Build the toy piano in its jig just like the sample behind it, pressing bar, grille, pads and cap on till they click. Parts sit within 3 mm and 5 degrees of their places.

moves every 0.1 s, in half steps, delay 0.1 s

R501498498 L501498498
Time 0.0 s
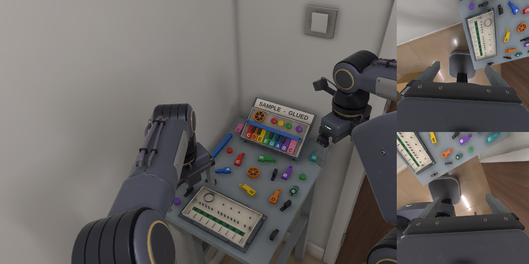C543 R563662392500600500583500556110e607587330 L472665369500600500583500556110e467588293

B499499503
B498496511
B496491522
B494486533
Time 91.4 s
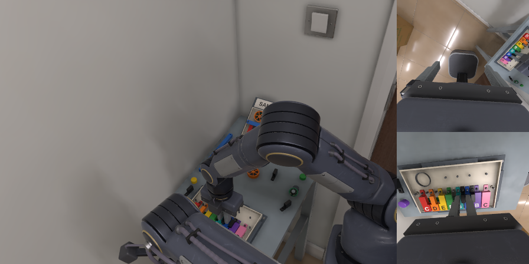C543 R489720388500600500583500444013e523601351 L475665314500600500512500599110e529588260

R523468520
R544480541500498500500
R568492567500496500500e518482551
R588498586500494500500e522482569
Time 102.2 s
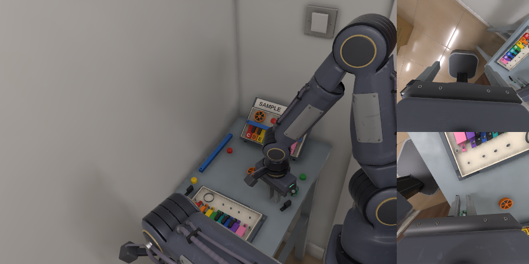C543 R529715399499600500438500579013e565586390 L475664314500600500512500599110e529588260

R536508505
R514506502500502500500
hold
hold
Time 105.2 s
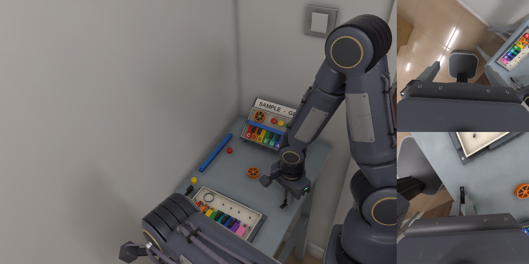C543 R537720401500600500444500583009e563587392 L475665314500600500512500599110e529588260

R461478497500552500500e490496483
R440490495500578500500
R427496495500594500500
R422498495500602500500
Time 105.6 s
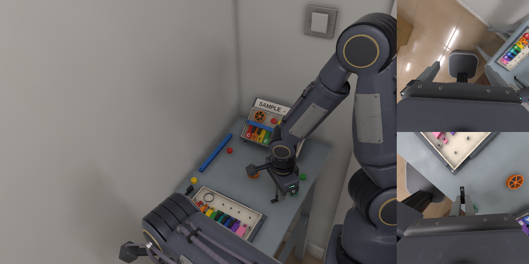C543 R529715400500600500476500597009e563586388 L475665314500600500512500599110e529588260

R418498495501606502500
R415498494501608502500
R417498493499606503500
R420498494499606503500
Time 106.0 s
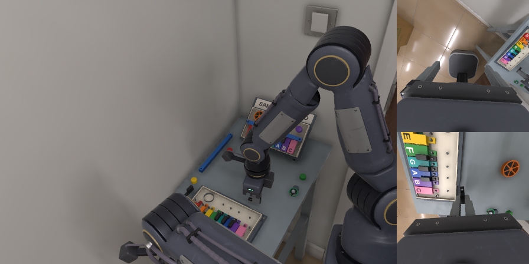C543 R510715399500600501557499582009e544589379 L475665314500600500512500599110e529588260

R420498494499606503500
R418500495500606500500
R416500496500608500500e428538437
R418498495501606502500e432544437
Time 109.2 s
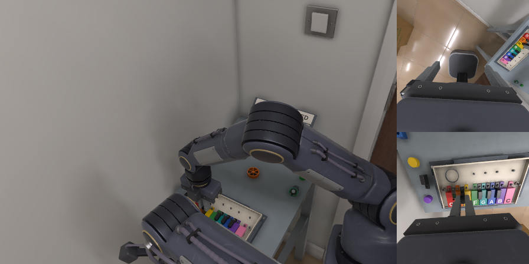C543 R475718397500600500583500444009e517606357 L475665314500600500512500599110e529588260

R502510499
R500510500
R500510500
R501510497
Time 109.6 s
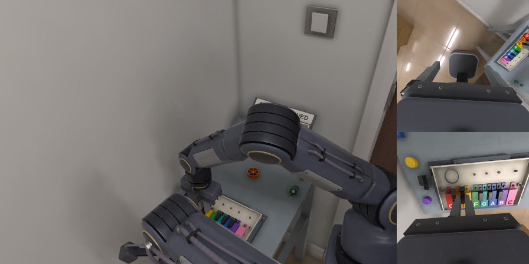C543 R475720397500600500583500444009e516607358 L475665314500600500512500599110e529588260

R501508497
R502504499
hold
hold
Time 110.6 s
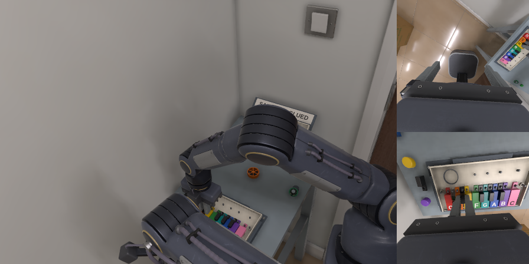C543 R475722397500600500583500444015e515608358 L475665314500600500512500599110e529588260

hold
R502494499
R502484499
R502474499500498500500
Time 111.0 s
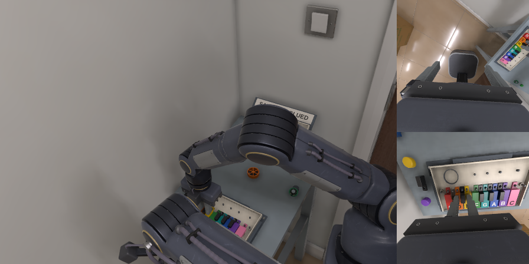C543 R475721397500600500583500444018e515608358 L475665314500600500512500599110e529588260

R501466502500496500500
R497470508500484500500
R492482520503466501500
R486494531503446501500
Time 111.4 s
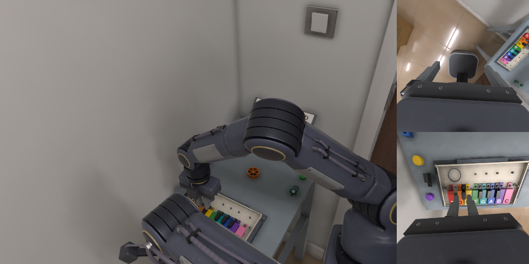C543 R474716398500600500587500450018e518605358 L475665314500600500512500599110e529588260

R478496542503426501500
R476498547503416501500
R474498552503410501500
R476498551503410501500
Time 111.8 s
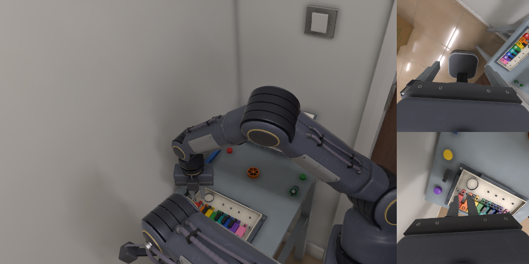C543 R470715407499600502600501501018e518606367 L475665314500600500512500599110e529588260

R475498550503410501500
R476500547504416500500
R478502542504426500500
R487504528503446501500e492518526
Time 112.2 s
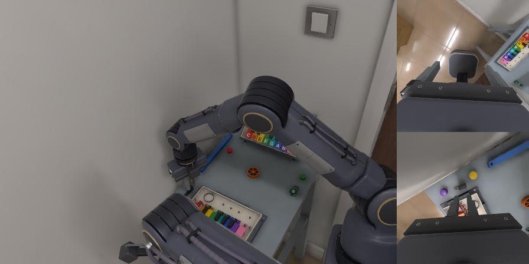C543 R464716418498600503581500559018e517609379 L475665314500600500512500599110e529588260

R494504516501468502500
R498504505500488500500
hold
hold
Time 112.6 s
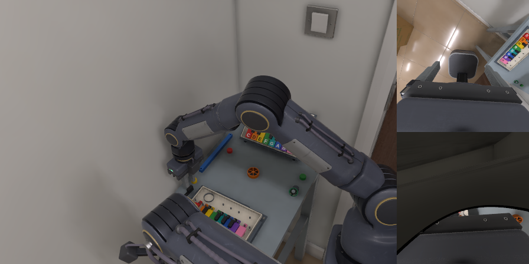C543 R462717421497600503567500574018e516611383 L475665314500600500512500599110e530588260

hold
R501500497501500502514
R501504497501498502500
R501510497
R502516499502498499500
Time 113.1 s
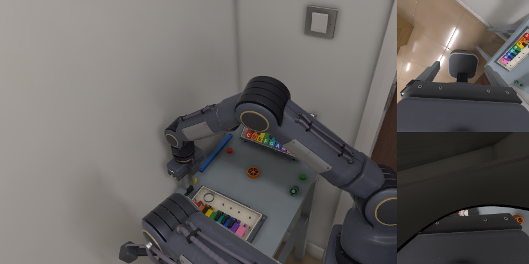C543 R462717421496600503567500574018e516611383 L475665314500600500512500599110e529588260

R502518499
R500518500
R500518500
R502518499
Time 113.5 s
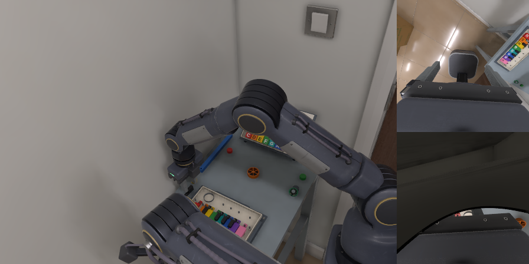C543 R462721421497600504566499575032e515613383 L475665314500600500512500599110e529588260

R502512499
R502506499
hold
hold
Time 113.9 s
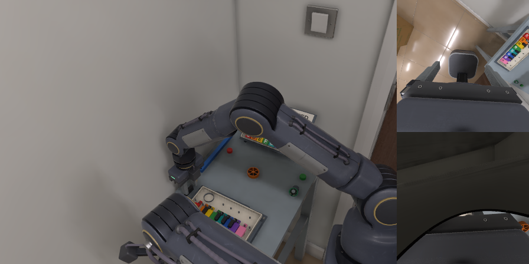C543 R462724421497600504566499575032e513615384 L475665314500600500512500599110e529588260

hold
R502498499500500500482
hold
hold
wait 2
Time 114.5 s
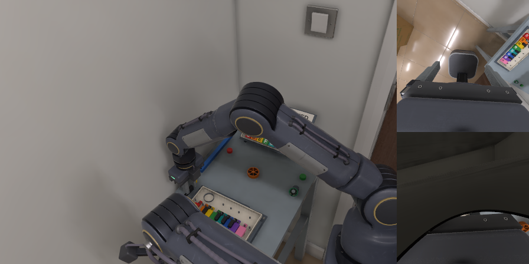C543 R462724421497600503566499575022e513615384 L475665314500600500512500599110e529588260

hold
R501492497
R501482497498500501490
R502470499
R502460499498504501500
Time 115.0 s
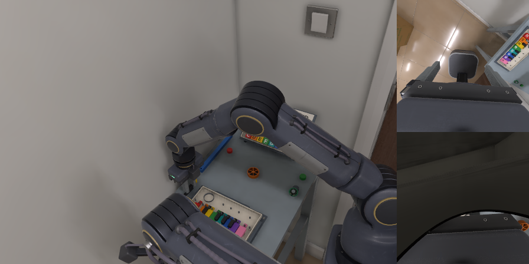C543 R462722421497600503566500575022e514614384 L475665314500600500512500599110e529588260

R504462494500518500500
R504474489498536501500
R507488483497560499500
R510496480496580500500
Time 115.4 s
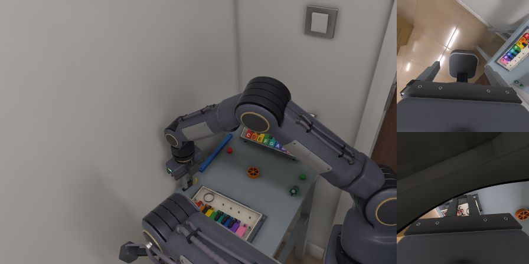C543 R462716420496600502579501562022e516611382 L475665314500600500512500599110e529588260

R511498477496592500500
R511498477497598499500
R510498475496598497500
R510498475497598499500
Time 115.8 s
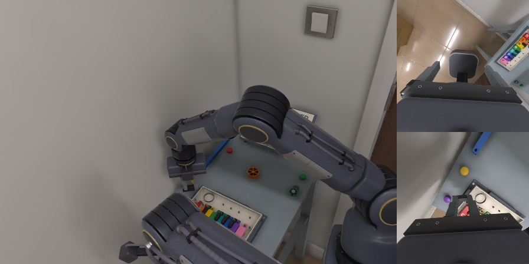C543 R464716415499600501600501500022e514611375 L475665314500600500512500599110e529588260

R511498477497598499500e486510453
R511498477497598499500
R510498475499600498500
R510498475498600496500
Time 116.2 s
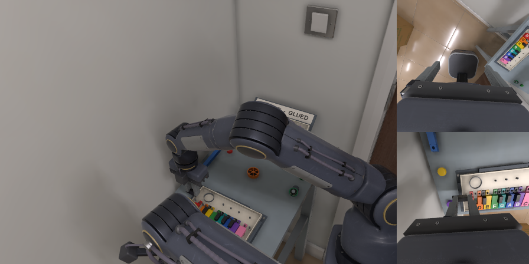C543 R466716410500600500576500435022e512612366 L475665314500600500512500599110e529588260

R512498474498598496500
R511498477501598497500
R511500477501598497500
R511500477500598496500
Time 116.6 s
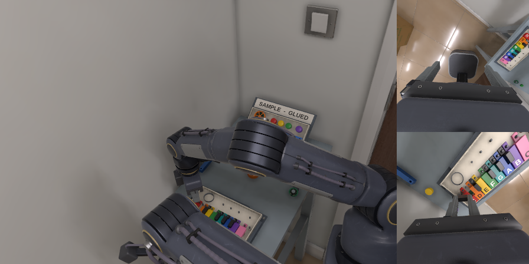C543 R468716405502600499515499401022e510614357 L475665314500600500512500599110e530588260

R509500478500592496500e489524459
R508500480501582497500e490524460
R508502485501562497500e493518472
R505504493501536497500
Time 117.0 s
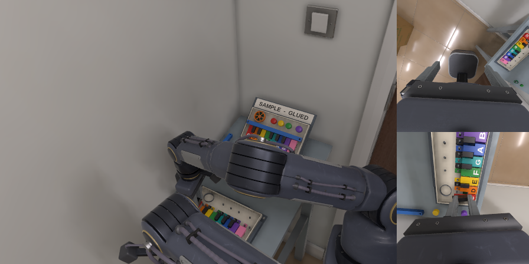C543 R470716401503600498454499411022e509619348 L475665314500600500512500599110e530588260

R503504496499516498500
R502500499500506500500
R502498499
R502498499
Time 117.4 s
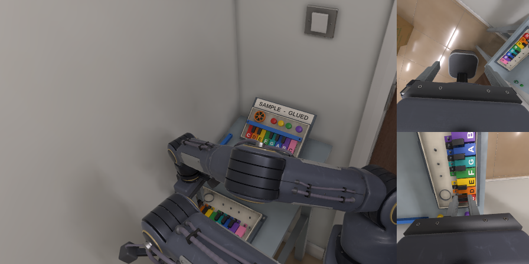C543 R470717401504600497444500417022e508620346 L475665314500600500512500599110e529588260

hold
R502502499
R503506501
R501508502
R500510500
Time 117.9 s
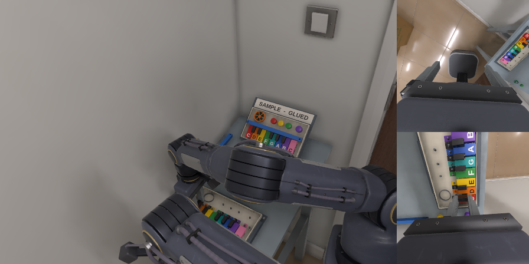C543 R470717400504600497444500417022e508620346 L475665314500600500512500599110e530588260

R502510499
R502510499
R502510499
R501512497
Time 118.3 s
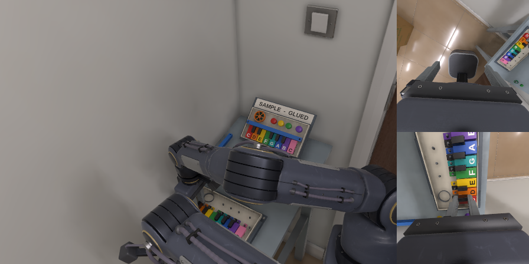C543 R470720401504600497444500417022e507621347 L475665314500600500512500599110e530588260

R501510497
R502504499
hold
hold
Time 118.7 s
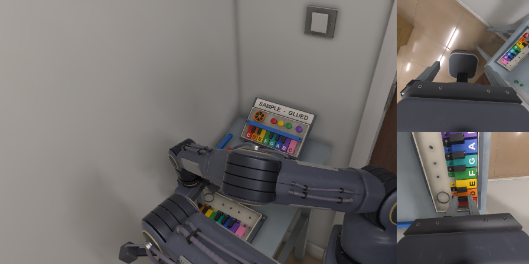C543 R470722400504600497444500417022e506623347 L475665314500600500512500599110e530588260

hold
R502498499501500502510
R502500499501500502503
R502498499500500500500
hold
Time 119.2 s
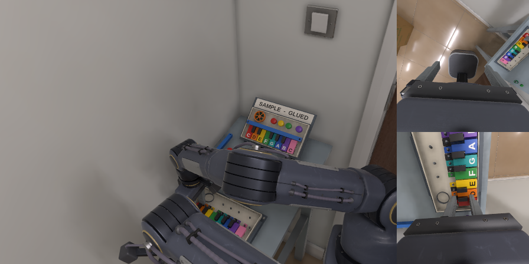C543 R470722400503600498444500417032e507622347 L475665314500600500512500599110e530588260

hold
hold
hold
R502492499
R502480499
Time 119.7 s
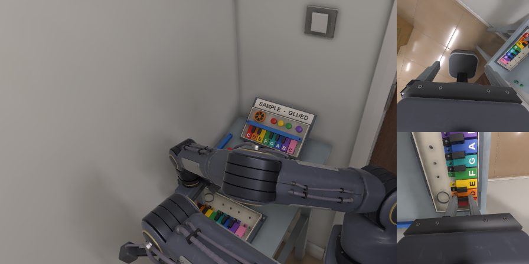C543 R470722400503600498444500417025e506622347 L475665314500600500512500599110e529588260

R504466500500498500500
R508456503500496500500
R524458517502480499500
R544470537504460500500
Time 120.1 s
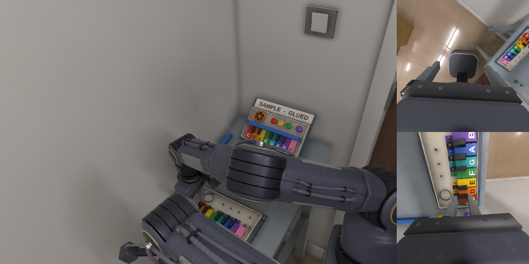C543 R471716401503600498445500416025e509619346 L475665314500600500512500599110e529588260

R561484557506438499500
R571492575507420497500
R570498586506410495500e514472562
R559498591507408492500e513478569
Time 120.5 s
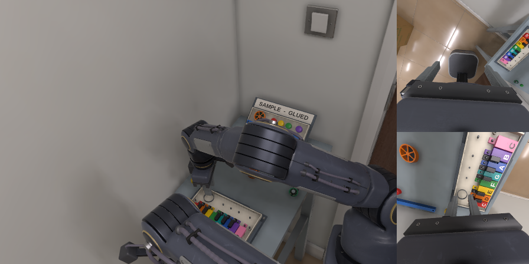C543 R482712412504600503483504402025e513611353 L475665314500600500512500599110e529588260

R543498595506406490500e511486574
R528498600507404488500
R511498601507406486500
R497498599505410487500
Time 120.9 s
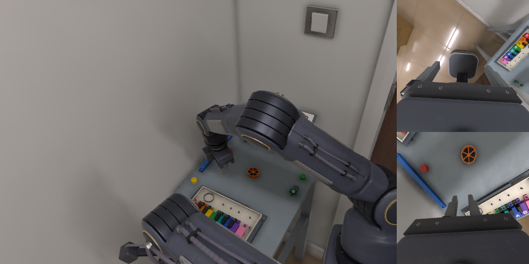C543 R491712434507599512556507417025e516608372 L475665314500600500512500599110e529588260

R488500590505420487500
R483504575505436487500
R484508545503460492500
R492508521501480497500
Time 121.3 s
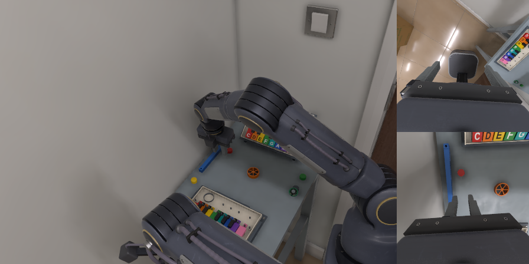C543 R489712450508598518588502453025e516611382 L475665314500600500512500599110e529588260

R500504504
hold
R501498497500500500500
hold
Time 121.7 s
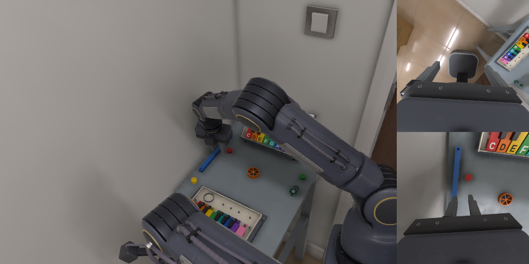C543 R488714453508598519592500461025e515613385 L475665314500600500512500599110e529588260

R502498499500500500540
R502500499500500500540
R502502499500500500540
R502506499502500499540
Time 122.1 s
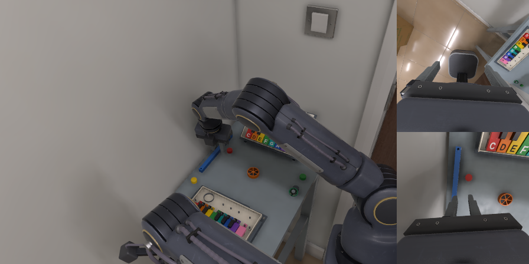C543 R488714453508598519592500461025e515613385 L475665314500600500512500599110e529588260

R503510501502500499540
R503514501500500500531
R504518503
R504520503
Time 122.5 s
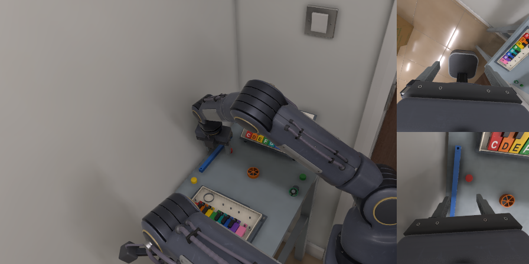C543 R488718454508598519592500461065e514615386 L475665314500600500512500599110e529588260

R503520501
R503518501
R504518503
R504516503
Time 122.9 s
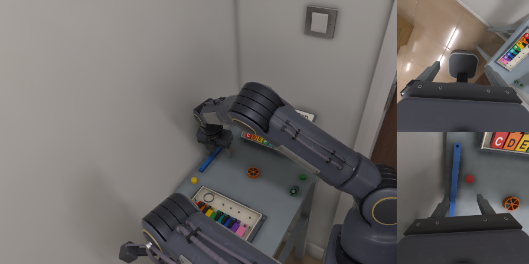C543 R488721455508598519592500461067e513617387 L475665314500600500512500599110e529588260

R504516503
R503510501
R504508500
hold
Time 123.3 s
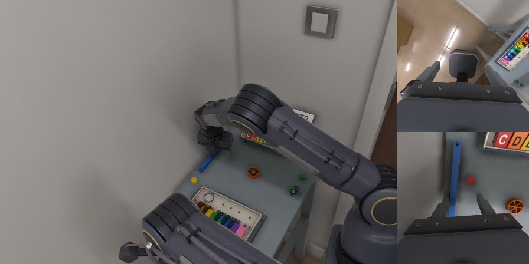C543 R488724455507598519592501462067e512619388 L475664314500600500512500599110e529588260

hold
R504498498
R502488495501500497500
R499470494502500499500
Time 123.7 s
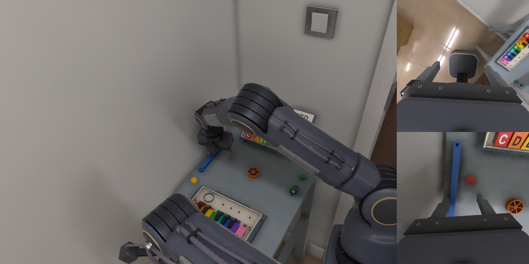C543 R488724455507598519592501462067e513619389 L475665314500600500512500599110e529588260

R498458492
R498460492
R498472492
R500484496
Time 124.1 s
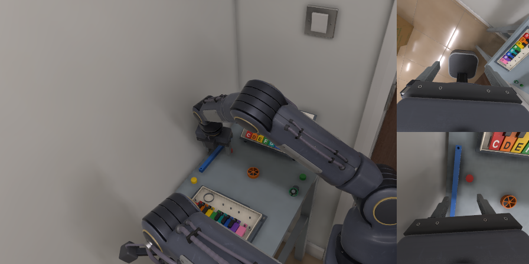C543 R488717454507598520592501462067e514615386 L475664314500600500512500599110e529588260

hold
R502498499
hold
R502498499500500500513
R502502499
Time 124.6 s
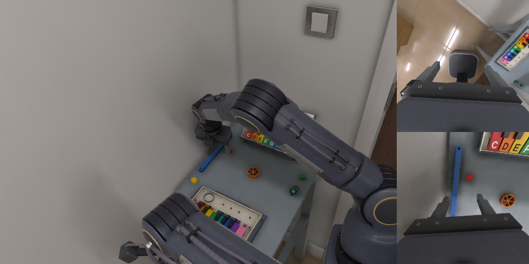C543 R487716454508598520592501462067e515614385 L475665314500600500512500599110e529588260

R502506499
R504512500
R505518502498500501500
R505522502
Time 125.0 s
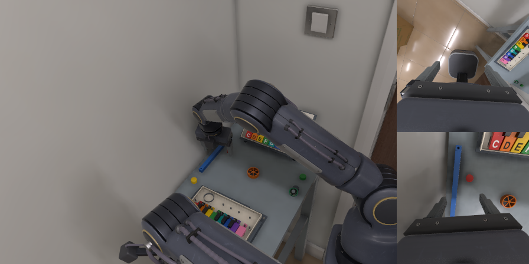C543 R488718454508598520592500462080e514615386 L475665314500600500512500599110e529588260

R504524503
R504522503
R504520503
R503514501
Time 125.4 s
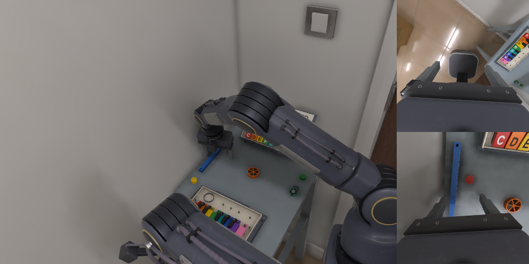C543 R488723455507598519592500462080e513618388 L475665314500600500512500599110e529588260

R503510501
hold
hold
R501498497
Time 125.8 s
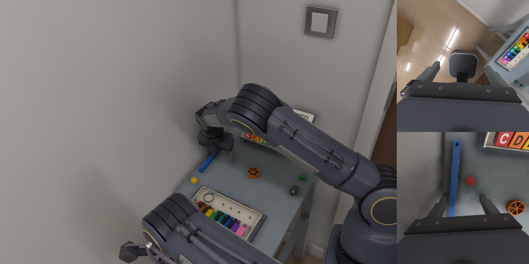C543 R488725455507598519592501462080e512619389 L475665314500600500512500599110e529588260

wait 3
R502498499500500500460
R502498499500500500460
R501498497500500500460
R501498497
R501498497500500500460
R502498499500500500460
